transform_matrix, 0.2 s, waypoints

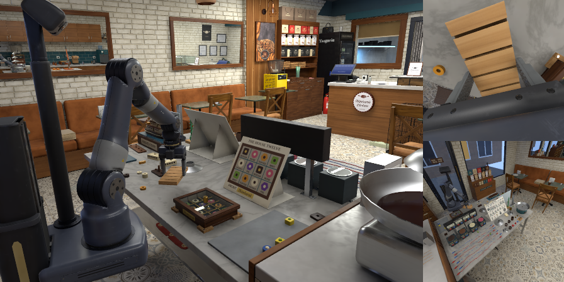R 374 280 89, 1 0 -100, 82 -57 0, 80. Base. Camera 19 -913 561, 40 88 -26, 91 -42 -3
matrix: 0.574 0.819 0.007 0.374 0.819 -0.574 0.002 0.280 0.005 0.004 -1.000 0.089; gripper: 0.080
base: 0.000 0.000 0.000

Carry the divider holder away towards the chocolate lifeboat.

matrix: 0.630 0.777 0.006 0.374 0.777 -0.630 0.000 0.272 0.004 0.004 -1.000 0.113; gripper: 0.070
